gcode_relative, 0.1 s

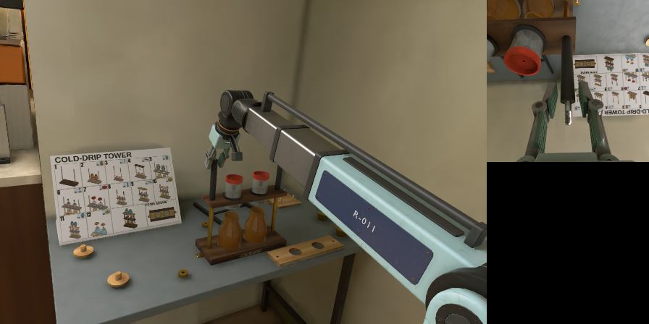R 828 4 1087, 47 0 -88, 0 100 0, 31. Camera -78 466 1433, 81 -50 -32, -50 -86 9

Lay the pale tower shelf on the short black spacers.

G91 G1 X-1.6 Y-1.5 Z15.5 A0.2 B0.4 C-1.5 S30.7
